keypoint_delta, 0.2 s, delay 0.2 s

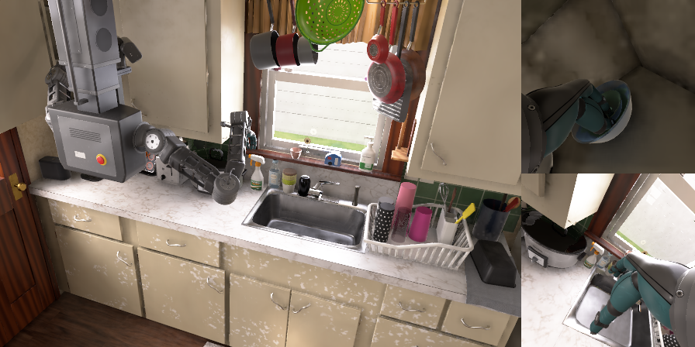R -46 761 1712, 0 100 0, 35 0 94, 96, tips 15 -12 123, 21 106 124, 4 106 125, -13 107 122. L -818 449 2284, 7 98 20, -33 21 -92, 0, tips 16 -38 124, 21 -51 125, 5 -50 123, -12 -55 121. Base. Camera 1176, 2 46 89, 100 -4 0

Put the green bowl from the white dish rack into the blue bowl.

L502500504497500495500499504t500503500i500497500m500497500r500497500
